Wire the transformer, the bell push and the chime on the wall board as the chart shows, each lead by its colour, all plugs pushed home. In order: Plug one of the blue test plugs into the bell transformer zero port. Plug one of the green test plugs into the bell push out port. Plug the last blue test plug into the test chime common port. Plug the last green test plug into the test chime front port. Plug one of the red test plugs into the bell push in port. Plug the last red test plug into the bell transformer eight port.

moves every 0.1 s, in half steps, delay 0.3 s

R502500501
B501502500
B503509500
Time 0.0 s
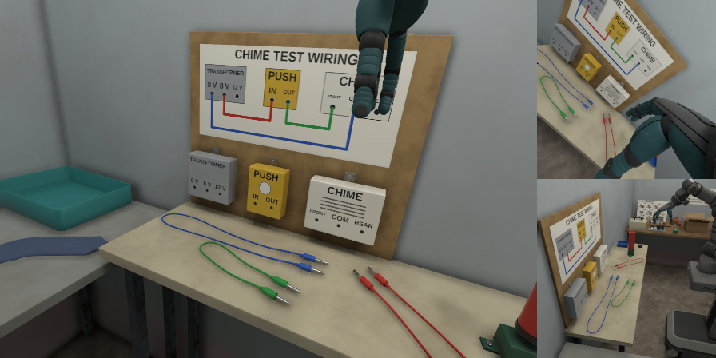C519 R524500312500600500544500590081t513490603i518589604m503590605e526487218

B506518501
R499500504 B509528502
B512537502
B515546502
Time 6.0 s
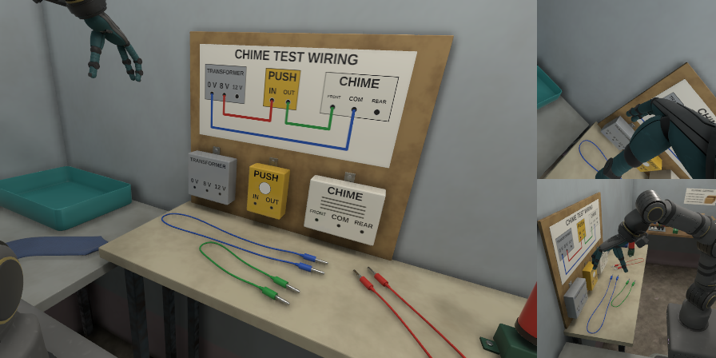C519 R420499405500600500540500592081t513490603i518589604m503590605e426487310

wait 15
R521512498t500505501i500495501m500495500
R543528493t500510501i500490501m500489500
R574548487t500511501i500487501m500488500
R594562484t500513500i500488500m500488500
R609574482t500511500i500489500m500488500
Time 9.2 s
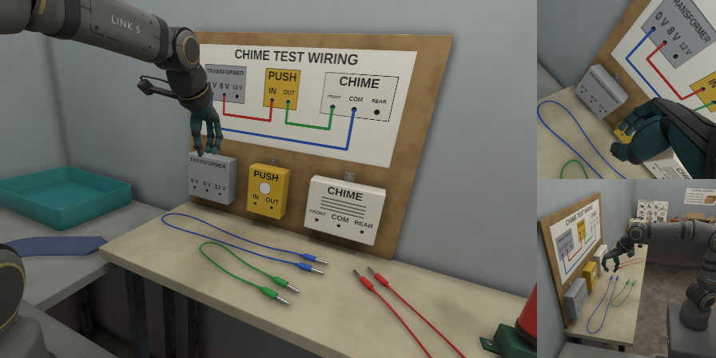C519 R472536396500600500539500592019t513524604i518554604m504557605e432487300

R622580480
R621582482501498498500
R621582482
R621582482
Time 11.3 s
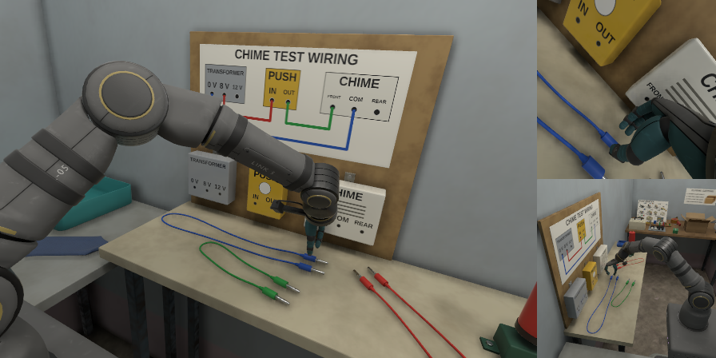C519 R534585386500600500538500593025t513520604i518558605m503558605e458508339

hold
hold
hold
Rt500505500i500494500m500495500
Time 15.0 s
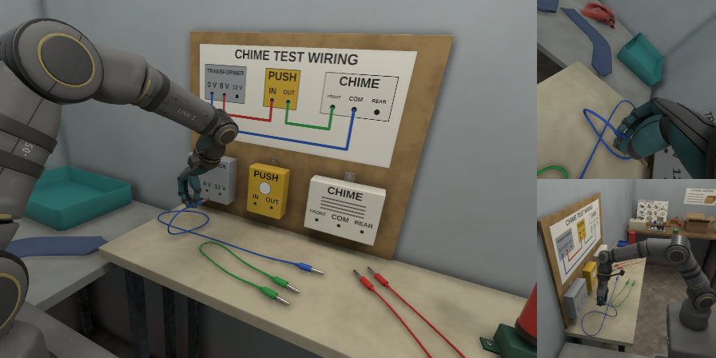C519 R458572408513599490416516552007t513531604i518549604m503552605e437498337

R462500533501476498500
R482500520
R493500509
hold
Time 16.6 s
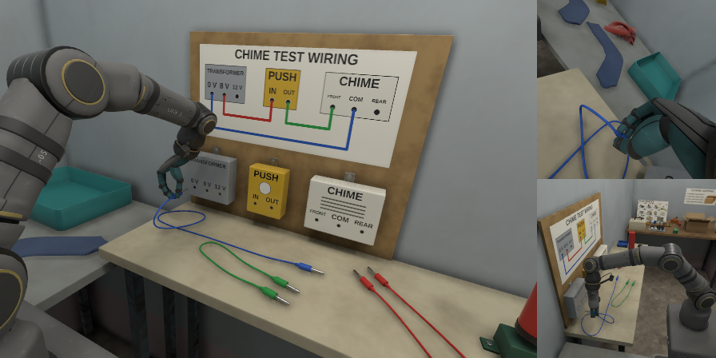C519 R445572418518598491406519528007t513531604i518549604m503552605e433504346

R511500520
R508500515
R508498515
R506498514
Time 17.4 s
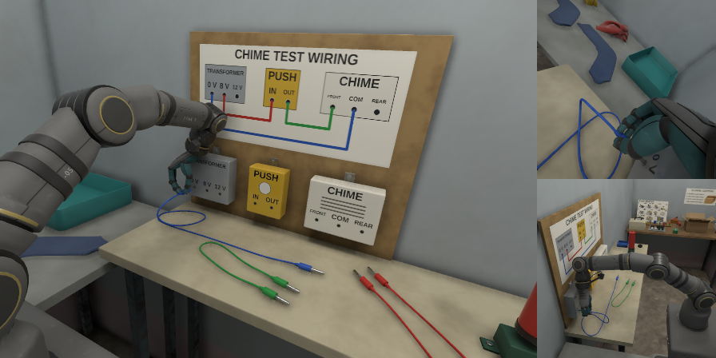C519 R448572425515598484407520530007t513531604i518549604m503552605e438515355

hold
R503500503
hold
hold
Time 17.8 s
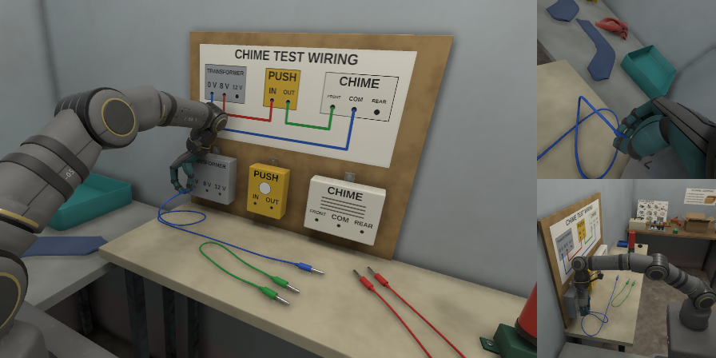C519 R449572427516598487407520530007t514531604i518549604m503552605e438516355

Rt502520491i498487495m500492497
Rt504532481i498478489m501487494
Rt505536477i498475487m501485493
R503498503t505535477i499475486
R505500504502500499500t504530481i499479488
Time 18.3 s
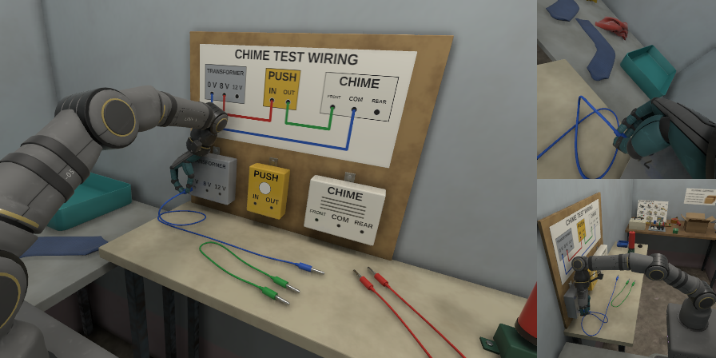C519 R449572427516598487407520530006t514532603i517549604m503552605e438516355

R507506504507500496500t503524486i499485492m500488495
R507510506514500494500t504517491i499488494m500490496
R510508507524500488500t505508496i499492496m500493497
R512510510531500486500t504506498i499493498m500493498
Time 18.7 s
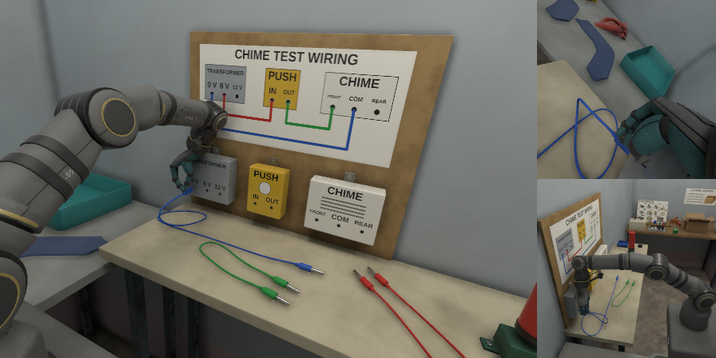C519 R449571427516598488407519530000t511544598i517542602m504548604e439516355

R513510512536500483500t504501500i500496499m500495498
R516510517531502486500t503497503i500499501m500496499
R519512522
R522512527t503498502i499499500
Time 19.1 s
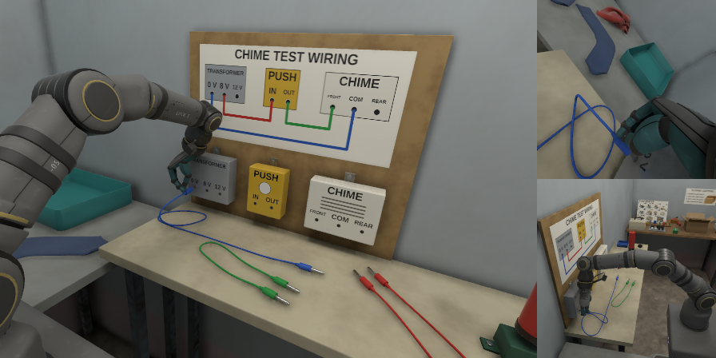C519 R449571427522598500408521533000t510544599i517541602m504548605e436510351

R524512534t503500501i498497499m500495498
R527514537t503501500m500494498
R504504507500500500500i498495498
Rt503499500i498496498
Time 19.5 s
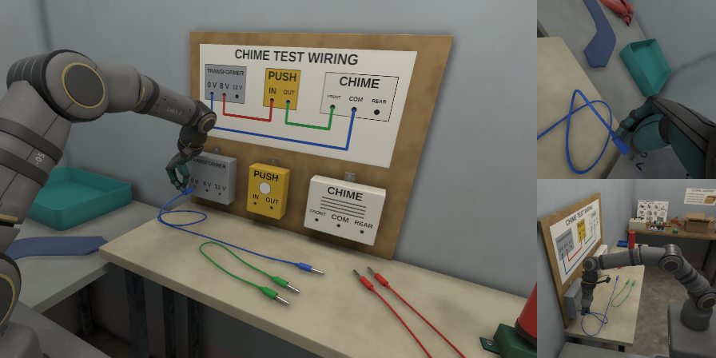C519 R449571427526596509409521535000t511544599i519542603m503549605e434505347

R504506507t502494503i498499500m500496499
hold
hold
R507504506t503497502i499498499m501496498
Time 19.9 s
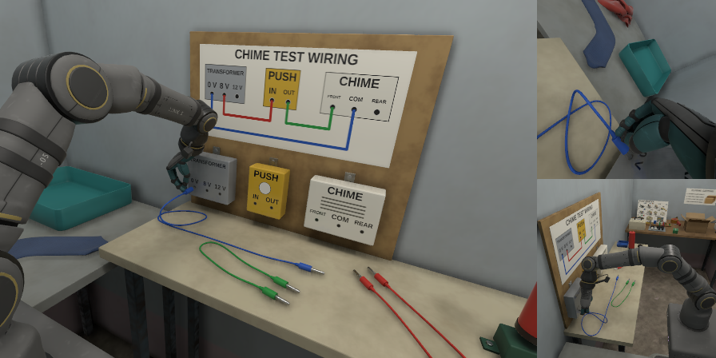C519 R449571428525596508408521534000t511544600i519543604m503548605e434506347

R507504504t503498501i499497499
R505504504t503499501i499496499m501495498
R504504501t503500500i498495498
R502502499t503501499i499495498
R502502499500500500500t503502499m500494498
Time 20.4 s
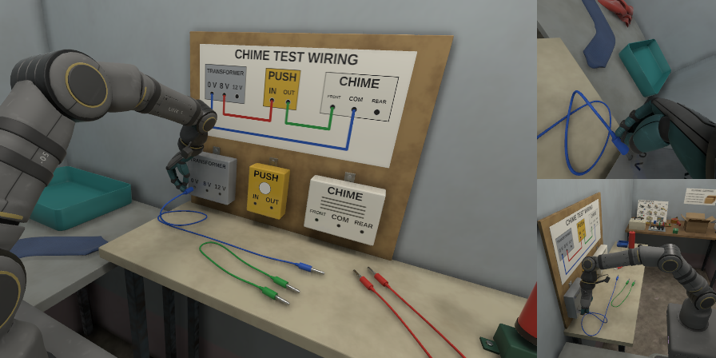C519 R449571428525596508409521535000t511543600i519543604m503548605e434505347

Rt503501500i500496499m500496498
Rt503498501i499498499m500497498
Rt503494503i499502500m500500499
Rt502486504i500509501m500506500
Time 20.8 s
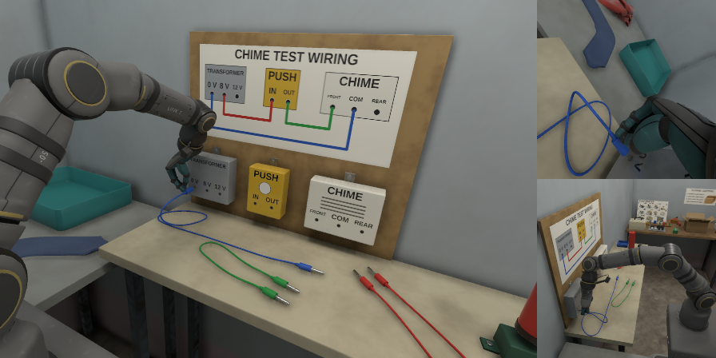C519 R448571428525596509409521535000t510542600i518542604m504547605e434504346

Rt502481504i500513501m500509500
Rt503479504m500509500
Rt503477504
Rt502488502i500503500
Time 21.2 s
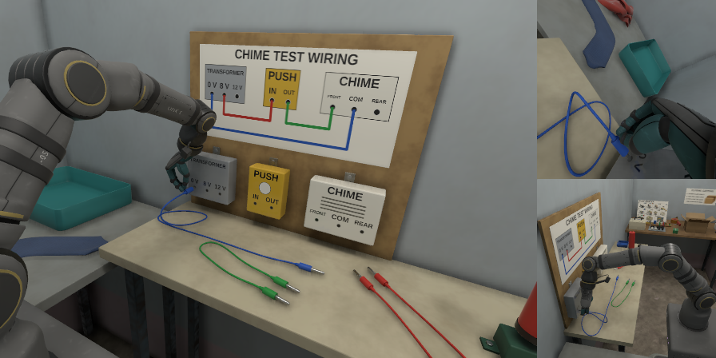C519 R448571428525596509409521535000t510541600i518547605m503550605e434504346

Rt500497500
Rt499502500
Rt499503500
hold
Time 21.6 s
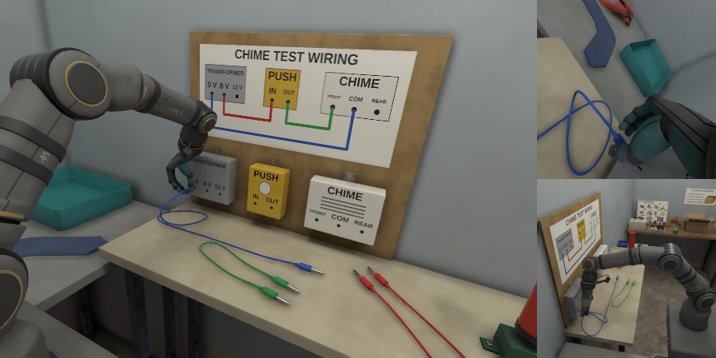C519 R449571427525596509409521535025t513519605i518556605m503557605e434504346

hold
R501500498500502500500t500501500
R503506497506510500500
R504514495511518499500
hold
R503508497506510500500
R502502499
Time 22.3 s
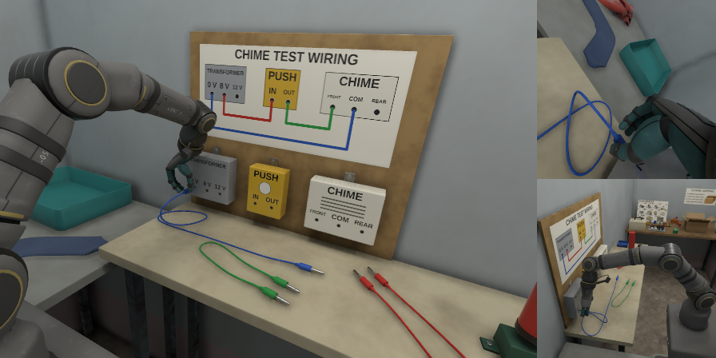C519 R449571427526596509409521536022t513522605i518557605m503557605e434504345

hold
hold
R502500501t500503500i500498500m500498500
R501500502t500505500i500495500m500495500
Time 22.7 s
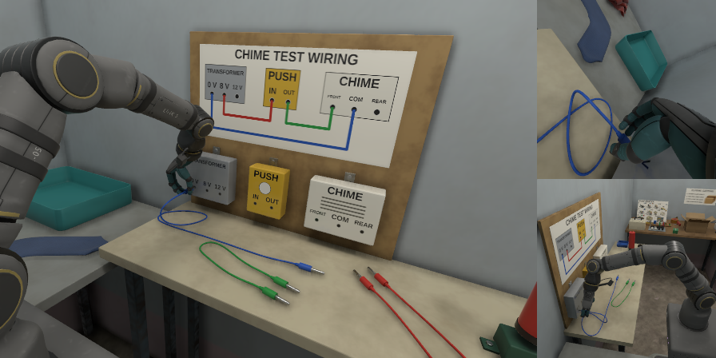C519 R449573427527596511412519543022t513522605i518557605m503557605e433501343

Rt500505500
Rt500505500i500495500m500495500
R500498500t500505500i500495500m500495500
Rt500505500i500495500m500499500
Rt500500499i500495500
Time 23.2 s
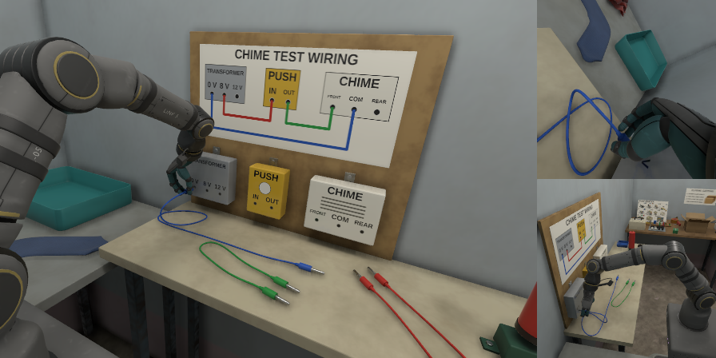C519 R449573427527596511412519543015t513526605i518553605m503553605e433502343

Rt500499499i500495500m500501499
R502498501t501511497i499495498m501495498
Rt503528489i499486493m501490496
R503498505t504534484i498481489m501488495
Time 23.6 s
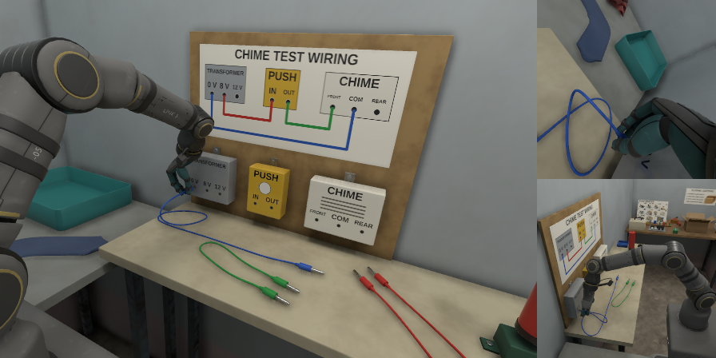C519 R449573427527596511412519543010t513528605i518548606m503552606e433502343

R504498507i498482490
R505498512t503531484m500488495
R508498517t504534480i497481489m500487494
R510498524t505537476i498478487m500485493
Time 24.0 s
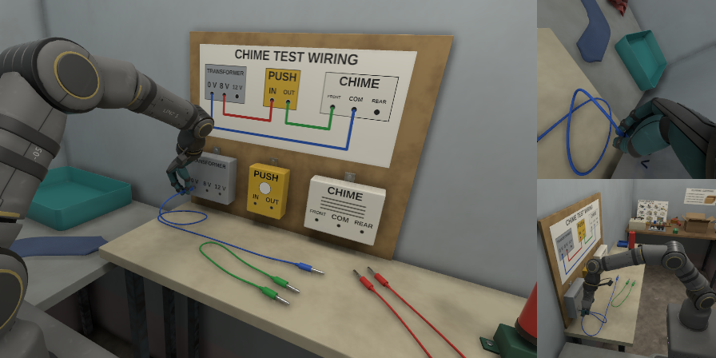C519 R449573427527596511412519543004t514531604i519545605m504551605e433502343

R513496528t505539474i497477486m500485493
R514494531
R516494533t504539474
R517492538
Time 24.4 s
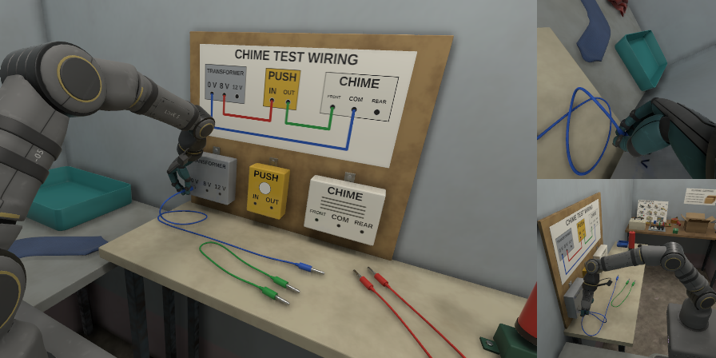C519 R449573428526596511412520543003t515532604i519544604m504551605e433503345

R516490540
R516490540
R501504504498500501500
R495502495498500501500
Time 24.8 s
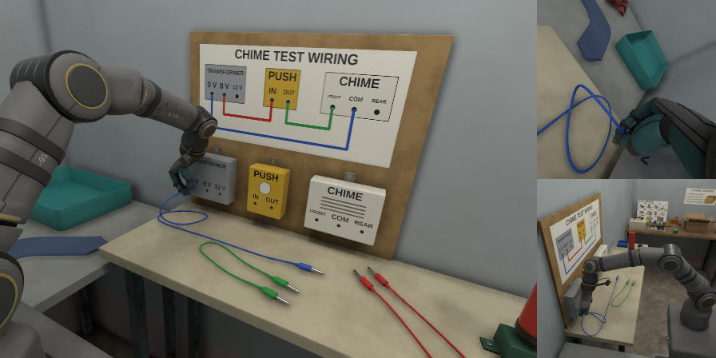C519 R450574429526596510411520542001t516534604i519544604m501550605e434505347

R492500492
hold
Rt506533477i498480488m503488494
Rt507532478i498481488
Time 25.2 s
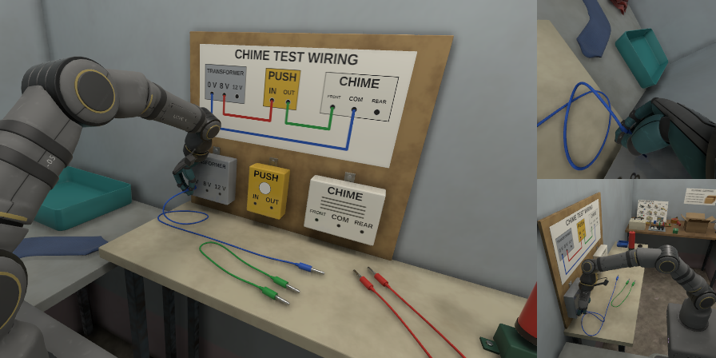C519 R452575431526596509411520541000t514538602i518541602m501548604e435506348

Rt505521488i499490494m502495497
Rt502499499i500506501m499506500
Rt502484502i500516502m499513501
Rt502484503i501517503m499513502
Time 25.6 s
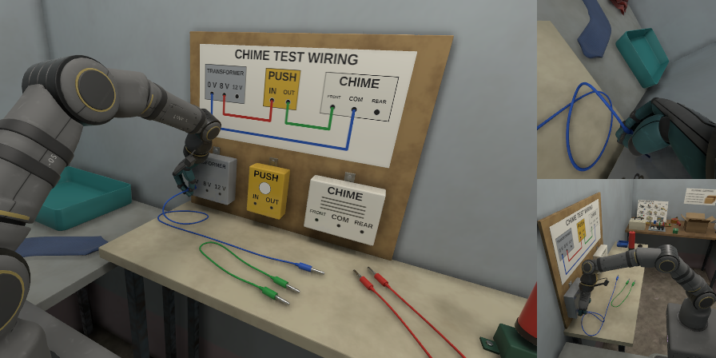C519 R452576430526596508411520542000t511538602i518541603m504545604e435506348

Rt501485502m500510501
Rt500492501i500505501m500503501
Rt500497500
Rm500499500
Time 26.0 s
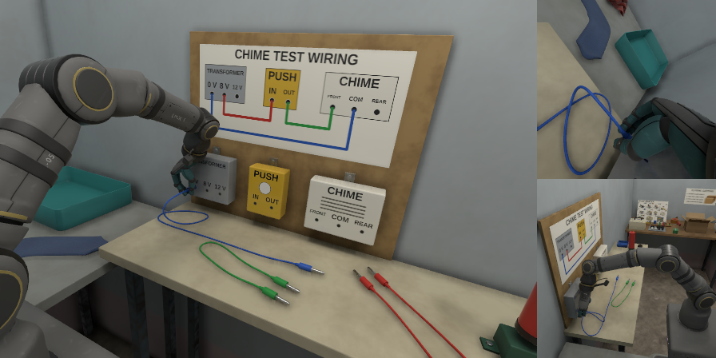C519 R450575430525596509411520542015t513527604i517553605m504555605e435506347

R500500500t500501500
R498498501
hold
R496494501
R496488499
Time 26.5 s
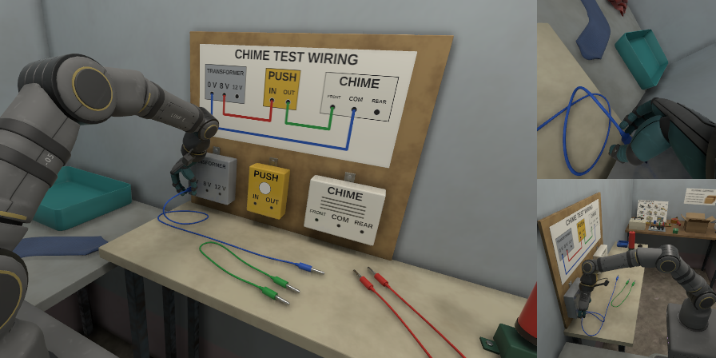C519 R450575430525596509411520542026t513520604i518558606m504558606e435506347

R494478498
R493472494
R495466486500504500500
R504462472499512502500
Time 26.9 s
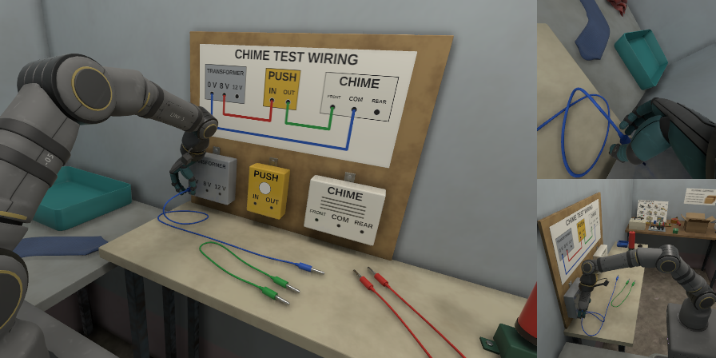C519 R450574431525596509411520542025t513520605i518558606m504558605e434506347

R516460457499520504500
R533466441498532506500
R548476430498540506500
R559488429498546508500
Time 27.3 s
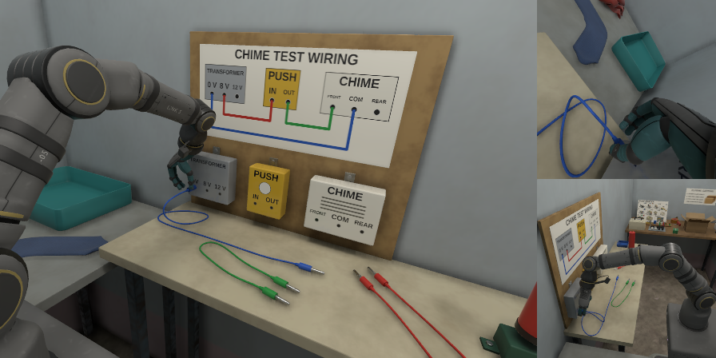C519 R449569429526596508412520543025t513520605i518558606m504558605e434503345

R565496431500550508500
R569502438500550508500
R570506441500550508500
R572508443500550508500
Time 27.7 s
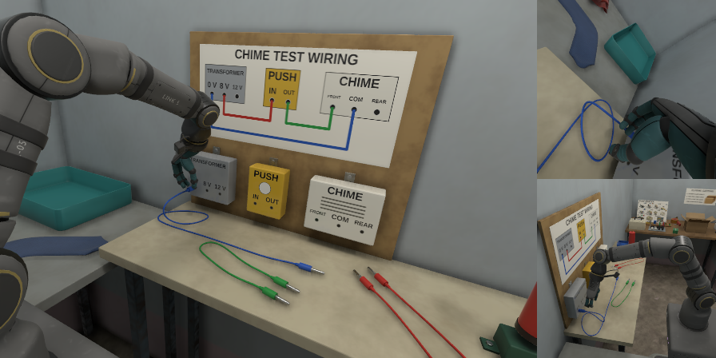C519 R455565418524597503422517560025t513520605i518558606m504558605e433496335

R569510444502550509500
R571512445502550507500
R569512444502550507500
R572514443502550507500
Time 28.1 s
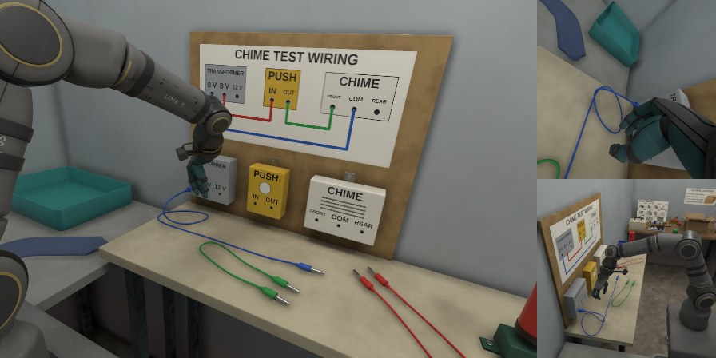C519 R466565408519598497442514580025t513520605i518558606m504558605e434492328

R570514441504550507500
R571514439504550507500
R571512439504548507500
R571514437505550505500
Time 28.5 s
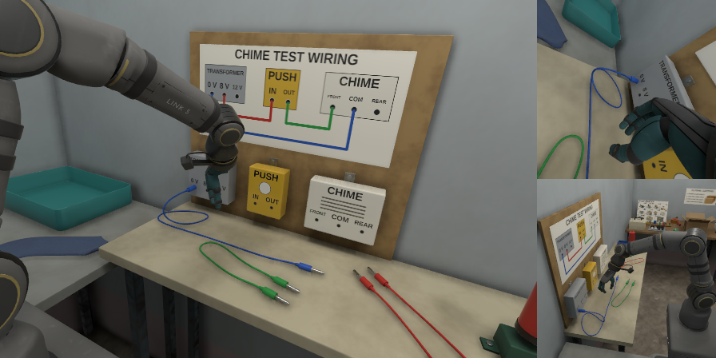C519 R477567399513599494466510594025t513520605i518558606m504558605e435491322

R571514437505550505500
R570516434505550505500
R570516434505550505500
R571518432505550504500
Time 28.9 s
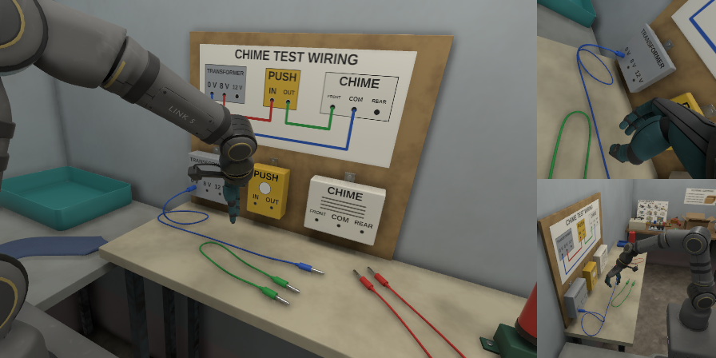C519 R489570389507600494493507600025t513520605i518558606m504558605e437490318

R573520431508550502500
R574526429508548502500
R574530429508548502500
R568532436506542502500e516508517
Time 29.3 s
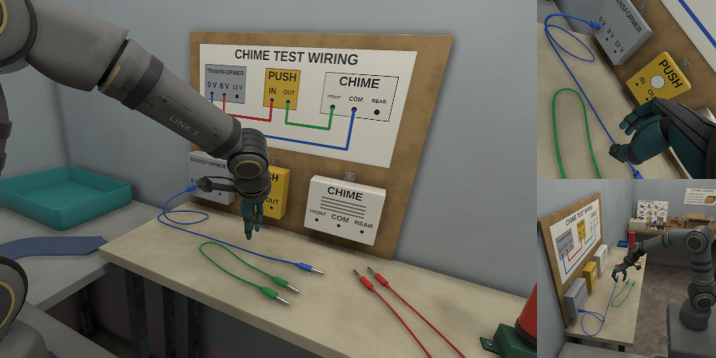C519 R500572378502600496522504597025t513520605i517558606m504558605e438489316

R554528447504536501500
R534520466502522501500
hold
hold
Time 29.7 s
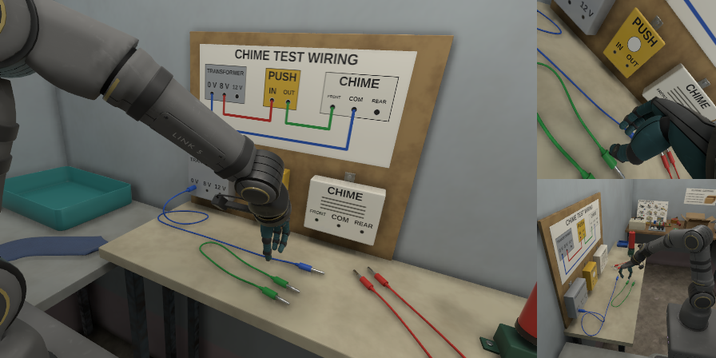C519 R512577366500600500548500588025t513520605i517558606m504558605e440490316

hold
hold
hold
hold
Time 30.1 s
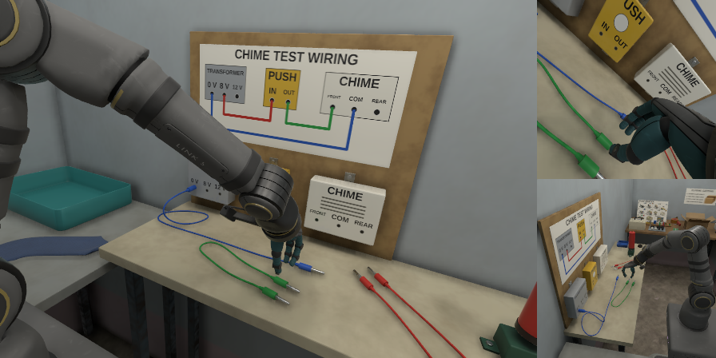C519 R516580362500600501556499583025t513520605i517558606m504558605e441490318

R499500502
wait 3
R493532510
R487560517498500499500
R484570519
R490552514
R494532507
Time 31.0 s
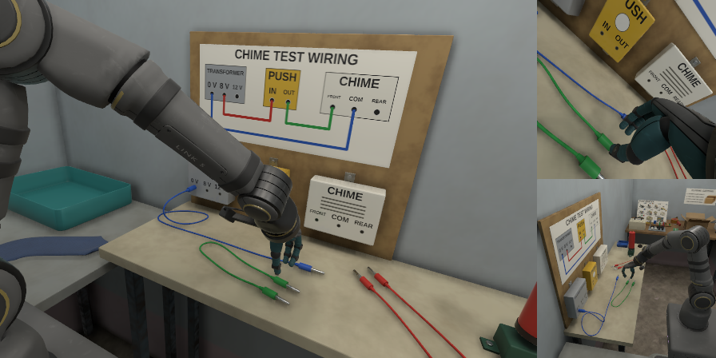C519 R516582363500600501556499583025t513520605i517558606m504558605e442491318

R497520503
R499512502
hold
hold
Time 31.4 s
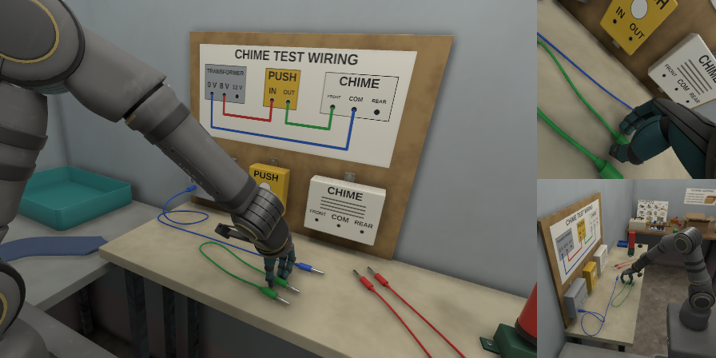C519 R514590365500600500556500583025t513520605i517558606m504558605e445493323

hold
Rt500506500i500495500m500494500
Rt500511500m500490500
Ri500494500m500495500
Rt500507500i500494500m500494500
Rt500508499i500494500
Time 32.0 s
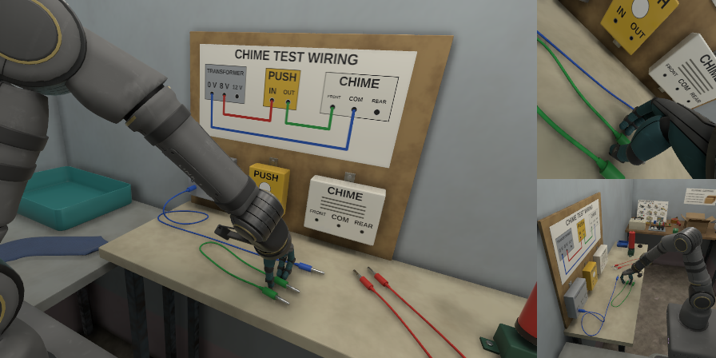C519 R514590365500600500556500583025t513520605i517558606m504557605e445493323

Rt500510498i500496499m500497499
Rt501516495i500494497m500496498
Rt501519494i500493497m500496498
R503502505500498500500t501519494m500495498
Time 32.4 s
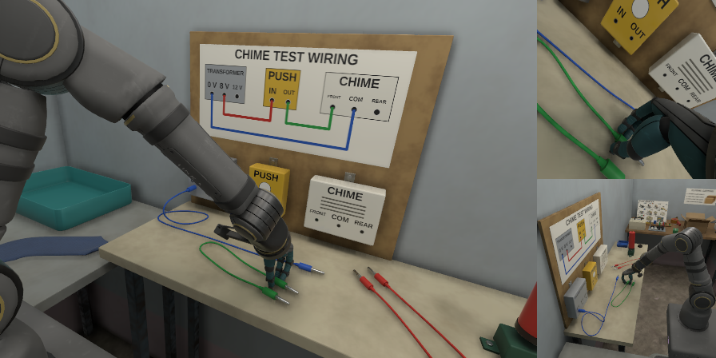C519 R514590365500600500556500583014t513523606i517551606m504549606e445493323

R501490504500494500500t501516495i500494498m500494498
R500476508500486500500i499493498
R497458512499474502500i499492497
R494450515498464501500m501493497
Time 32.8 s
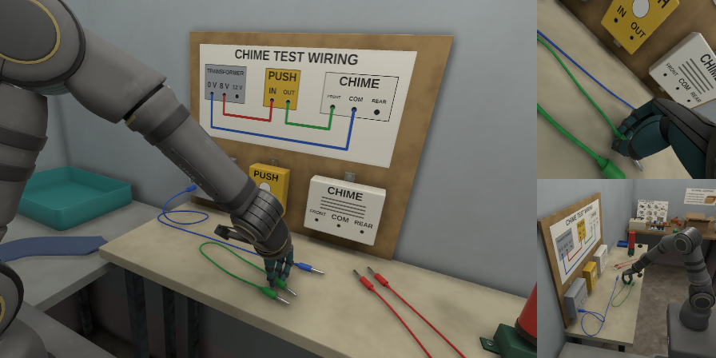C519 R514591365500600499556501583008t513528605i518548604m503548605e445493323

R493452519495456503500
R490460522495452503500t500510497i500495498m501494497
R489468524495450503500
R489474526495448503500
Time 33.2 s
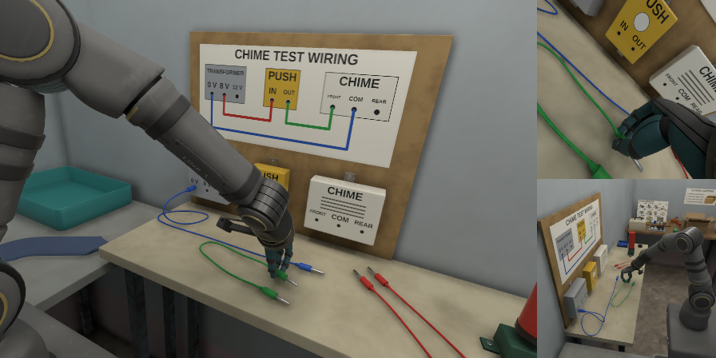C519 R513585366500600499546501589007t513528605i517548605m503548606e444492322

R488478528495448503500
R490482528496450501500
R488484528496450501500
R488486528496450501500
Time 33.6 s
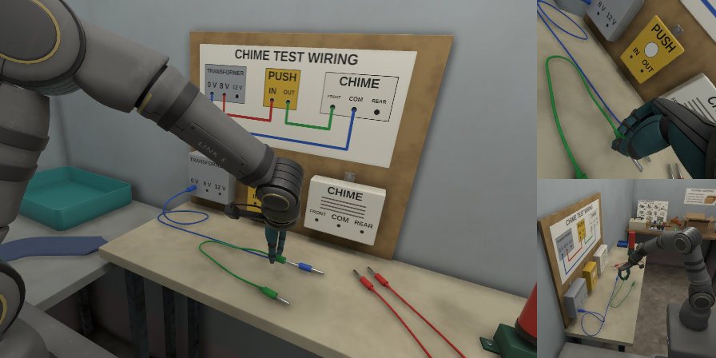C519 R511579370499600496519504598007t513528605i518548605m504548605e445493323

R489486526494450500500
R487486525494448498500
R487488525494450498500
R487490525496450499500
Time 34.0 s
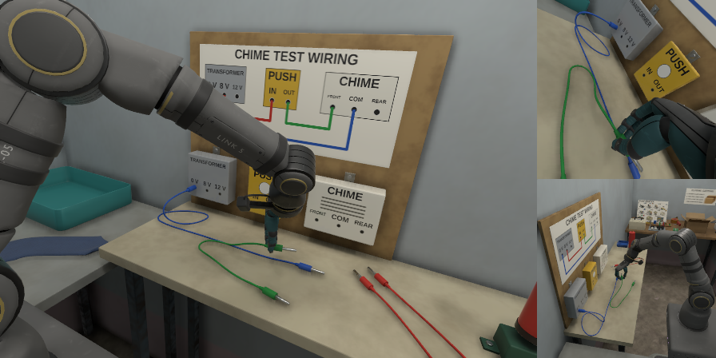C519 R509576374500600493490507599007t513528605i518548605m504548605e448496327

R487490525496450499500
R485492523496450499500e513522528
R485492523494448498500
R485494523495448496500
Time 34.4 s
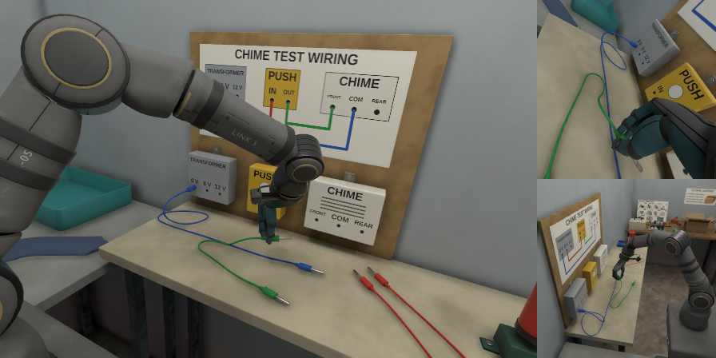C519 R507574379503599490462511592007t513528605i518548605m504548605e451499330

R485496523495450496500
R486498521497450497500
R485498523497450497500
R487498525497450497500
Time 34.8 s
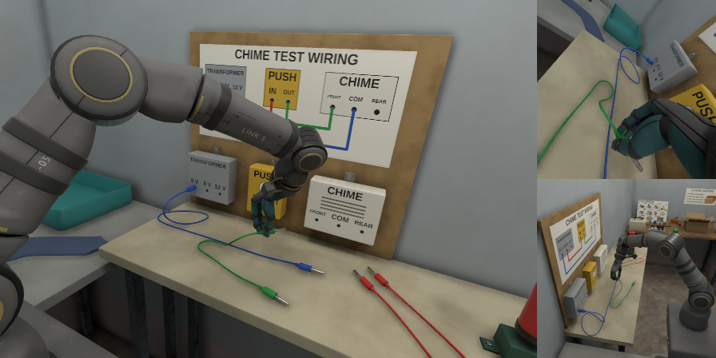C519 R505573382508599489437513577007t513528605i518548605m504548605e454502335

R486498527497450495500
R490498530497450495500
R491500533497452495500
R496500530499462498500
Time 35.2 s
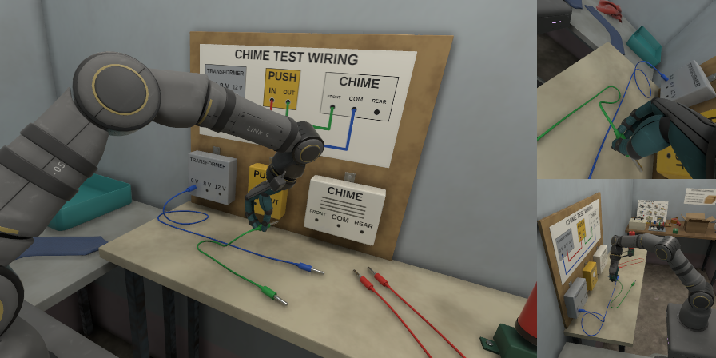C519 R503573386513599490418516555007t513528605i518548605m504548605e455506338

R497500520
hold
R499500502500498500500
Rt499510498m500493497
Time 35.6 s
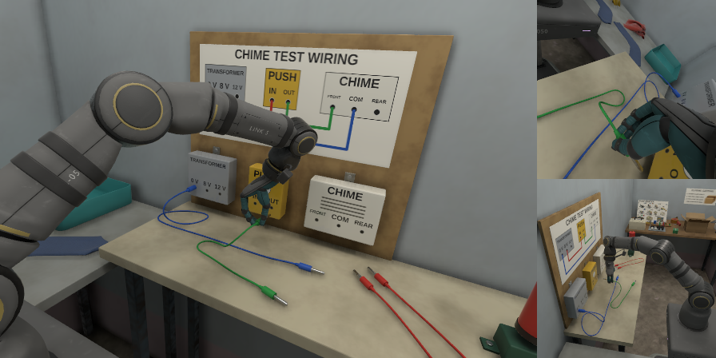C519 R501573391518598492407519531007t513528605i518548605m504548605e457511343

hold
R501498502
R505498512498496499500
R510498524498492499500t499509497i500498499m500496497
